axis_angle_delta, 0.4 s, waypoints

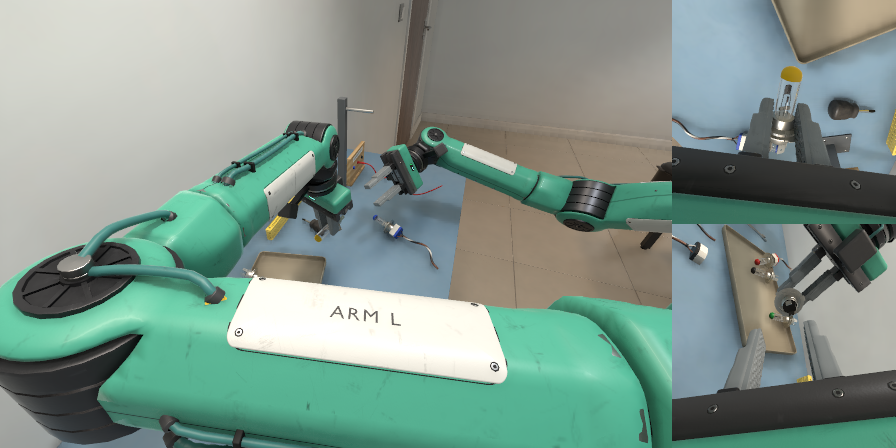R 622 198 969, -33 91 -24, 38 36 85, 36. L 587 327 943, 17 -19 -97, 90 43 7, 20. Camera 102 514 1353, 73 -30 -62, -39 -92 -1

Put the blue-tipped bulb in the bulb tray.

right position: -0.5 1.3 -0.2; rotation: 0.35 0.10 0.93 0.5
left position: 0.6 -4.9 1.3; rotation: -0.30 0.52 -0.80 6.9; gripper: 0.0
